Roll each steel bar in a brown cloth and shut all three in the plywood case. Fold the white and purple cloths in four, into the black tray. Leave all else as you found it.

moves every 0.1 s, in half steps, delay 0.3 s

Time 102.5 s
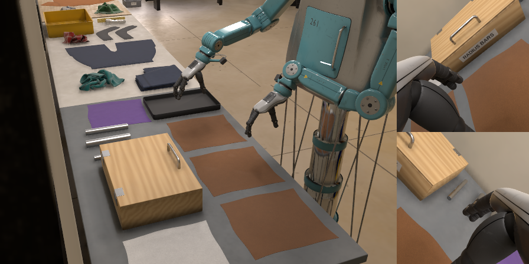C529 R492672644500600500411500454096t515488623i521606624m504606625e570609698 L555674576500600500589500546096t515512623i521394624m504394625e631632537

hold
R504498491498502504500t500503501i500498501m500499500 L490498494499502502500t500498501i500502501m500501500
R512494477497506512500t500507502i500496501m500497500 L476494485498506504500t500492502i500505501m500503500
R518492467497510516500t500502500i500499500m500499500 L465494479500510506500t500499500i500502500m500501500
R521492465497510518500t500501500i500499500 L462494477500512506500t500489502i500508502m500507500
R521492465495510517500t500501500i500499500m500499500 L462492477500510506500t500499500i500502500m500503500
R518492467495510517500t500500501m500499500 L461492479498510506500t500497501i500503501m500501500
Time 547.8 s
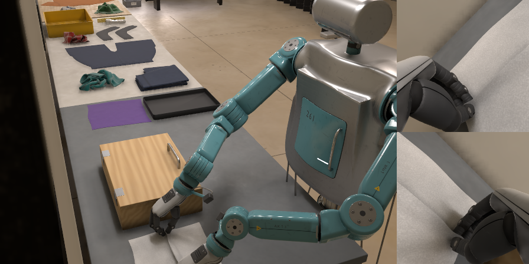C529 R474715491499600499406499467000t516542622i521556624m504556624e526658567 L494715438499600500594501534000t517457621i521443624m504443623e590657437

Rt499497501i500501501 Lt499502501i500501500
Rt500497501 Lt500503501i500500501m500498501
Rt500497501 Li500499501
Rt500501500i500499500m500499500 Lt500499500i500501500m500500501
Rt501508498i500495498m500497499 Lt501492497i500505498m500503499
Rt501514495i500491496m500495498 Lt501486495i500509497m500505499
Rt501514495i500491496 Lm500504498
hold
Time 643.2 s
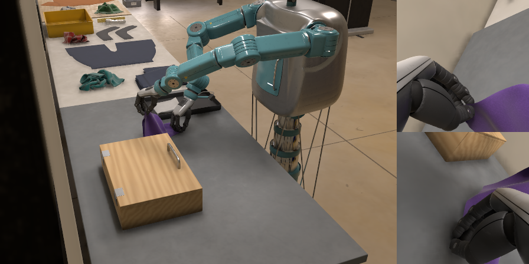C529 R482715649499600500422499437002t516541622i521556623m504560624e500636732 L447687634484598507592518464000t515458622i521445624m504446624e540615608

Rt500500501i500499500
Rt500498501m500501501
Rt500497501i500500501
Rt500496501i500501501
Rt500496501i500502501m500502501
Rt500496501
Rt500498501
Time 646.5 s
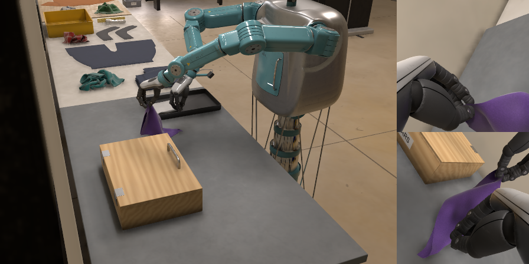C529 R480692653497600497426495433000t515544624i521552626m504550625e496623741 L450676628484599505595517472000t515458622i521445624m504446624e543602601

hold
hold
hold
hold
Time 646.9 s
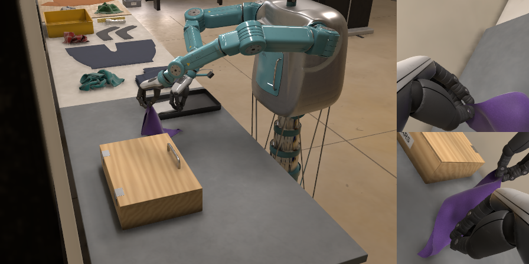C529 R480692653497600497426495433000t515542624i522552626m504550625e496622741 L450676627484599505595517472000t515458622i521445624m504446624e543602601

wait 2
R501494518499498502500 L508482501500496500500
R501486535t500502499i500498499 L516464503500490500500
R499482543497496501500t500497500i500503500m500505500 L520454504500488500500e511434515
R498484540497496501500t500497500m500504500 L521456502500490500500e516446503
R498488536499496502500t500491500i500509500m500509500 L522460500500490500500e519452497
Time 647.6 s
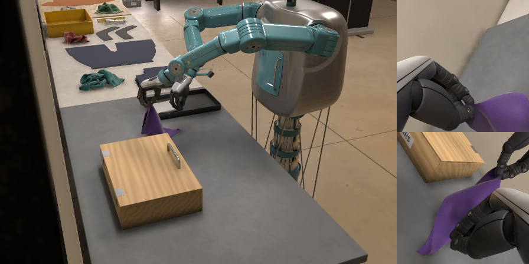C529 R480691655496600497426495433000t515542624i522552626m504550625e496622742 L451673627484599505595517474000t515458622i521445624m504446624e544600602

R499490534499496502500t500496500i500503500m500503500 L522462499500488500500e519456495
R499492532499496502500t500493500i500507500m500507500 L523464501500488500500e519456501
R500494530497496501500t501497501i499502500m500503501 L523464503500488500500e520460500
R498498525497496501500t501492501i500507500m500508501 L525466502500488500500e520462498
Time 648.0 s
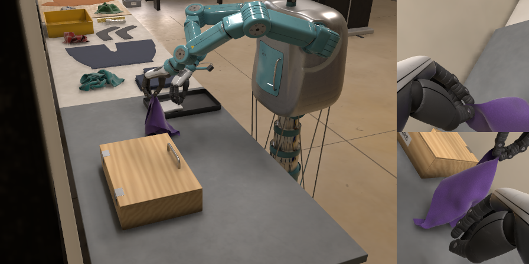C529 R479688663495600495428493431005t515537624i522557626m504557625e497620752 L456664628483599503597517482000t515458622i521445624m504446624e547587603

R497500523499496502500t500498500i500502500m500503500 L526470500500488500500e522470488
R498500521499496502500t500494500i500507500m500507500 L526470500500488500500e521478481
R500500522497496501500t500499500i500501500m500501500 L526472500501486498500e521484476
R498500521497496501500t500494500i500506500m500506500 L528474501501486498500e521486476
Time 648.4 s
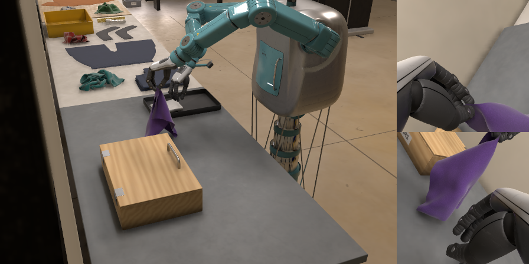C529 R479687670494600493431491428019t515530625i521563626m504564626e499619761 L461656628482598501598518491000t515458622i521445624m504446624e552577603

R499500519499496502500t500498500i500501500m500501500 L530474502500486500500e519488475
R499500517499496502500t500493500i500506500m500506500 L530476500500486500500e520490474
R500500515t500499500i500501500m500501500 L529476497500486500500e518492477
R498502514497496501500t500494500i500506500m500506500 L531478498500486500500e519496475
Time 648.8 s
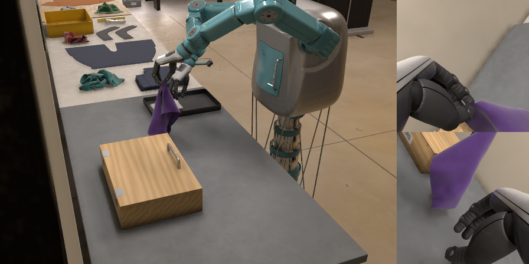C529 R479687674493599492433489427027t515526625i521568626m504568625e500619765 L467651628483598500598517500000t515458622i521445624m504446624e555574599

R496500514t500499500i500501500m500501500 L531480498500486500500e517498475
R498500510499496502500t500494500i500506500m500506500 L533482499501486498500e515500476
R500500506499496502500 L531484498501488498500e514502478
R500500504 L520490498e508504486
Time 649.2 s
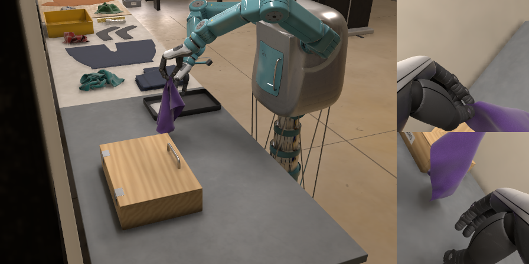C529 R478687677492599490435487425036t515521625i521572626m504573626e502619770 L474645628482598498598518512000t515458622i521445624m504446624e561572592

hold
L499500502500498500500
hold
hold
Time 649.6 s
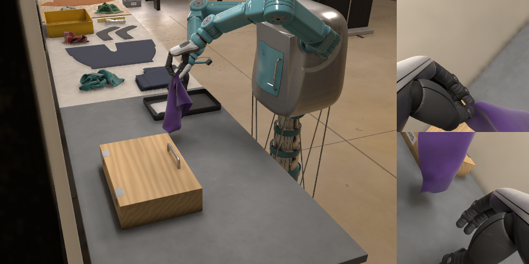C529 R478687678491599490437486424045t515517625i521577626m504577626e503619771 L478643627483598497597518517000t515458622i521445624m504446624e563573589

hold
hold
hold
hold
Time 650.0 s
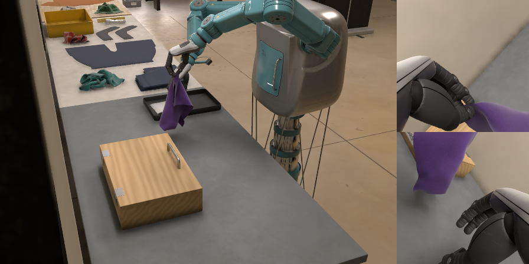C529 R478687678491599490437486424045t515517625i521577626m504577626e503619771 L478643627483598497597518518000t515458622i521445624m504446624e562573589

hold
hold
hold
hold
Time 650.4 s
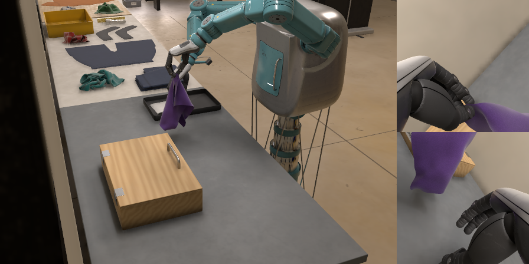C529 R478687678491599490437486424045t515517625i521577626m504577626e503619771 L478643627483598497597518518000t515458622i521445624m504446624e562573589

hold
hold
hold
hold
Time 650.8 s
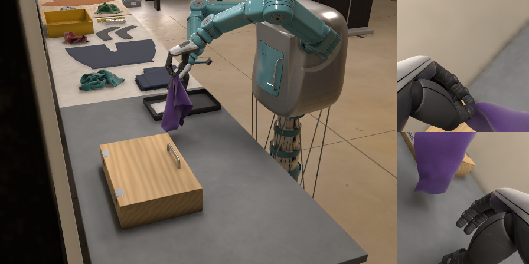C529 R478687678491599490437486424045t515517625i521577626m504577626e503619771 L478643627483598497597518518000t515458622i521445624m504446624e562573589

hold
hold
hold
hold
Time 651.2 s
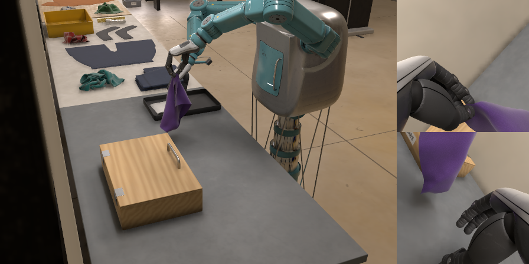C529 R478687678491599490437486424045t515517625i521577626m504577626e503619771 L478643627483598497597518518000t515458622i521445624m504446624e562573589

hold
hold
hold
hold
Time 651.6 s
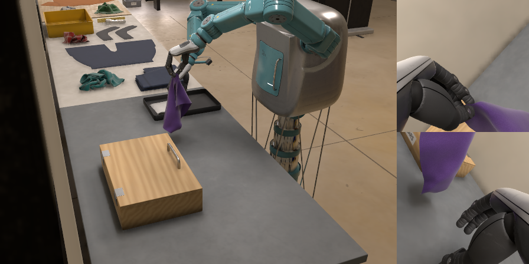C529 R478687678491599490437486424045t515517625i521577626m504577626e503619771 L478643627483598497597518518000t515458622i521445624m504446624e562573589

hold
hold
hold
hold
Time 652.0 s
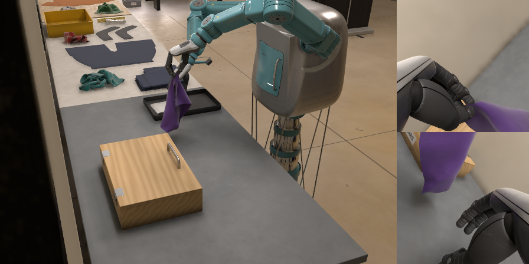C529 R478687678491599490437486424045t515517625i521577626m504577626e503619771 L478643627483598497597518518000t515458622i521445624m504446624e562573589

hold
hold
hold
hold
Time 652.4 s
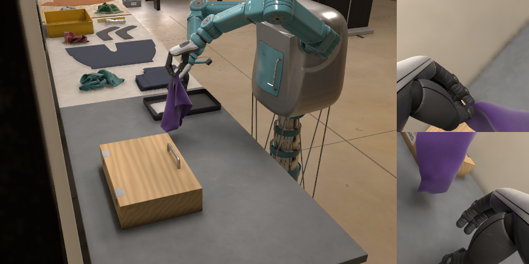C529 R478687678491599490437486424045t515517625i521577626m504577626e503619771 L478643627483598497597518518000t515458622i521445624m504446624e562573589

hold
hold
hold
hold
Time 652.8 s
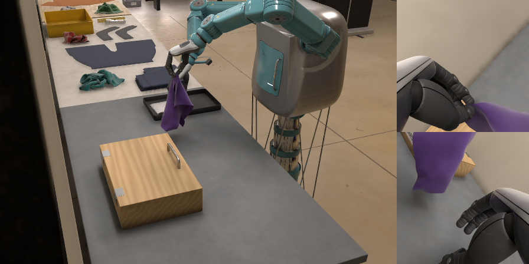C529 R478687678491599490437486424045t515517625i521577626m504577626e503619771 L478643627483598497597518518000t515458622i521445624m504446624e562573589

hold
hold
hold
hold
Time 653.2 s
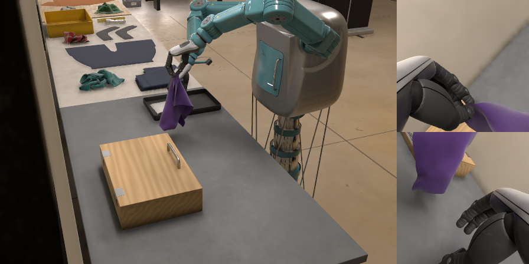C529 R478687678491599490437486424045t515517625i521577626m504577626e503619771 L478643627483598497597518518000t515458622i521445624m504446624e562573589

hold
hold
hold
hold
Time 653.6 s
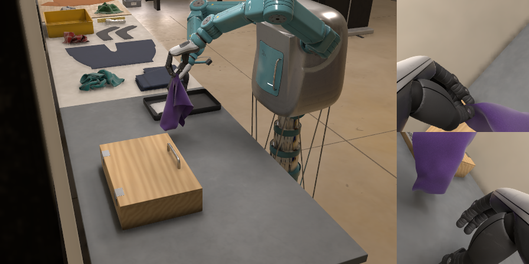C529 R478687678491599490437486424045t515517625i521577626m504577626e503619771 L478643627483598497597518518000t515458622i521445624m504446624e562573589

hold
hold
hold
hold
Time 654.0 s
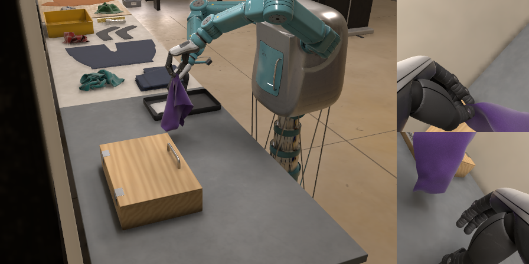C529 R478687678491599490437486424045t515517625i521577626m504577626e503619771 L478643627483598497597518518000t515458622i521445624m504446624e562573589

hold
hold
hold
hold
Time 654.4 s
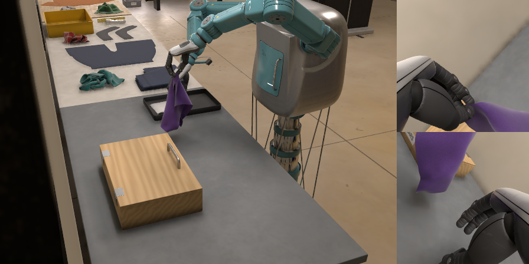C529 R478687678491599490437486424045t515517625i521577626m504577626e503619771 L478643627483598497597518518000t515458622i521445624m504446624e562573589

hold
hold
hold
hold
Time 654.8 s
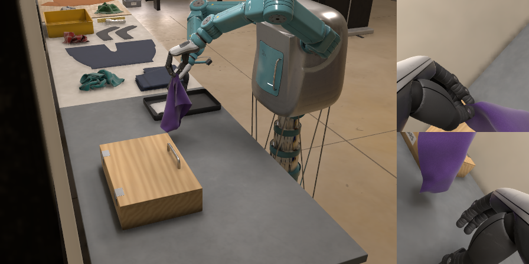C529 R478687678491599490437486424045t515517625i521577626m504577626e503619771 L478643627483598497597518518000t515458622i521445624m504446624e562573589

hold
hold
hold
hold
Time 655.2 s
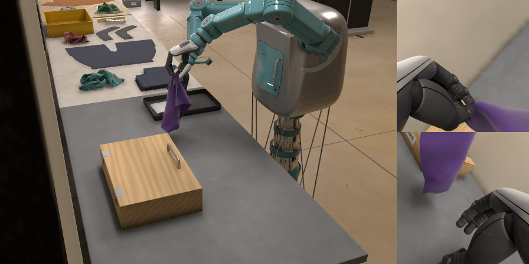C529 R478687678491599490437486424045t515517625i521577626m504577626e503619771 L478643627483598497597518518000t515458622i521445624m504446624e562573589

hold
hold
hold
hold
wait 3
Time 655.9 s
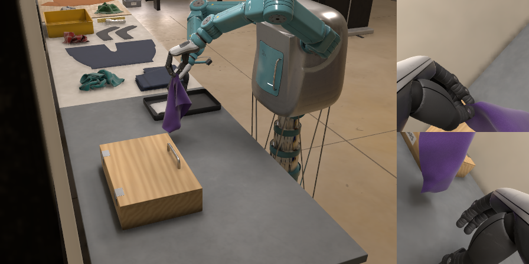C529 R478687678491599490437486424045t515517625i521577626m504577626e503619771 L478643627483598497597518518000t515458622i521445624m504446624e562573589

hold
hold
hold
hold
